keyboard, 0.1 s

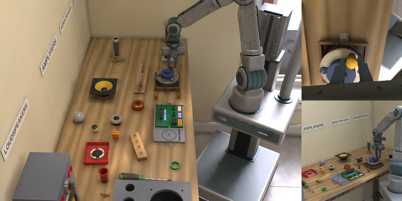R 109 1066 1543, 0 100 1, 100 0 9, 24. Base. Camera 1153, 0 64 76, 100 0 0

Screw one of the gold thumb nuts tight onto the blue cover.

> e12 x24
